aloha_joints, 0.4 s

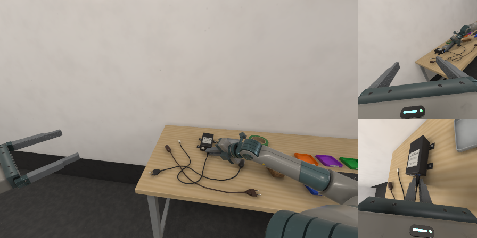R joints -39 64 35 125 -132 46 92, 521 -560 29, 80 -1 -60, -55 -41 -73, 12. L joints 44 21 -17 105 -90 63 -45, 665 25 257, 28 -96 -7, -93 -25 -26, 128. Torso joints 598. Camera 127 -56 553, 71 -53 -46, -60 -80 0
[0.767, 0.369, -0.300, 1.831, -1.570, 1.103, -0.791, 1.00, -0.683, 1.115, 0.607, 2.185, -2.304, 0.797, 1.605, 0.09, 0.598]

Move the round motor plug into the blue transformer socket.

[0.767, 0.368, -0.301, 1.830, -1.570, 1.102, -0.792, 1.00, -0.671, 1.114, 0.597, 2.173, -2.318, 0.792, 1.609, 0.00, 0.598]
